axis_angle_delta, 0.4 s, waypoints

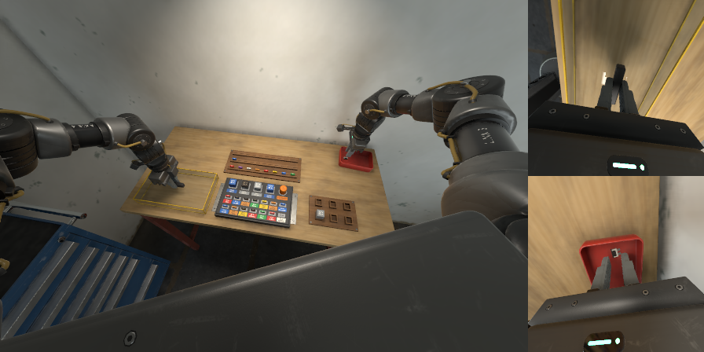R 572 -550 23, 9 -6 -99, 91 -39 10, 20. L 583 249 35, 0 0 -100, 92 -39 0, 13. Base. Head -14 56. Camera 120 -18 660, 54 -14 -83, -24 -97 0

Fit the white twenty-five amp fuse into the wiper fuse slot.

right position: 0.5 6.4 3.0; rotation: 0.26 0.96 -0.10 0.9
left position: 0.0 0.0 0.1; rotation: -0.54 -0.83 0.12 0.1; gripper: 0.0
base: 0.0 0.0 0.0
